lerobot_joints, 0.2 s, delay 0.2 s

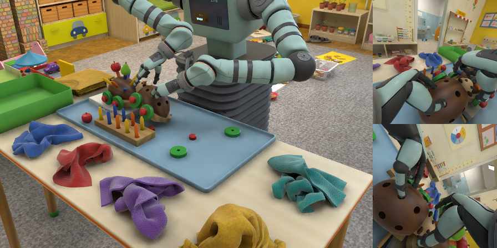R joints 108 18 -98 100 102 -126 156, 477 12 127, 11 -36 -93, 97 -15 17, 48, tips 13 -2 104, 13 80 105, 5 36 63. L joints 44 57 -42 109 95 -46 59, 491 90 110, -29 -73 -62, -95 27 13, 12, tips 14 -22 104, 14 -56 105, 6 -37 53. Torso joints 191. Base. Camera 1280 909 609, -66 -58 -47, -66 75 -1
{"right_j1.pos": 108.5, "right_j2.pos": 17.9, "right_j3.pos": -97.7, "right_j4.pos": 100.4, "right_j5.pos": 101.7, "right_j6.pos": -126.4, "right_j7.pos": 156.2, "right_grip.pos": 59, "right_thumb_x.pos": 12.8, "right_thumb_y.pos": -1.7, "right_thumb_z.pos": 104.2, "right_index_x.pos": 12.9, "right_index_y.pos": 80.5, "right_index_z.pos": 105.4, "right_middle_x.pos": 5.3, "right_middle_y.pos": 36.4, "right_middle_z.pos": 62.5, "left_j1.pos": 44.4, "left_j2.pos": 57.0, "left_j3.pos": -41.9, "left_j4.pos": 108.6, "left_j5.pos": 94.8, "left_j6.pos": -45.9, "left_j7.pos": 59.0, "left_grip.pos": 15, "left_thumb_x.pos": 14.0, "left_thumb_y.pos": -22.3, "left_thumb_z.pos": 103.7, "left_index_x.pos": 14.2, "left_index_y.pos": -56.1, "left_index_z.pos": 105.0, "left_middle_x.pos": 5.5, "left_middle_y.pos": -37.5, "left_middle_z.pos": 52.6, "t1.pos": 191.4, "forward.pos": 0.0, "left.pos": 0.0, "turn_left.pos": 0.0}

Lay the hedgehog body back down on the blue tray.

{"right_j1.pos": 105.1, "right_j2.pos": 17.9, "right_j3.pos": -99.3, "right_j4.pos": 99.6, "right_j5.pos": 97.5, "right_j6.pos": -124.7, "right_j7.pos": 155.1, "right_grip.pos": 59, "right_thumb_x.pos": 12.7, "right_thumb_y.pos": -1.6, "right_thumb_z.pos": 104.2, "right_index_x.pos": 13.0, "right_index_y.pos": 80.7, "right_index_z.pos": 105.3, "right_middle_x.pos": 5.4, "right_middle_y.pos": 36.4, "right_middle_z.pos": 62.8, "left_j1.pos": 44.3, "left_j2.pos": 57.1, "left_j3.pos": -41.8, "left_j4.pos": 108.6, "left_j5.pos": 95.0, "left_j6.pos": -45.9, "left_j7.pos": 58.8, "left_grip.pos": 0, "left_thumb_x.pos": 14.2, "left_thumb_y.pos": -46.4, "left_thumb_z.pos": 94.7, "left_index_x.pos": 17.0, "left_index_y.pos": -29.8, "left_index_z.pos": 93.8, "left_middle_x.pos": 5.5, "left_middle_y.pos": -37.5, "left_middle_z.pos": 52.5, "t1.pos": 191.3, "forward.pos": -0.1, "left.pos": -0.1, "turn_left.pos": 0.0}
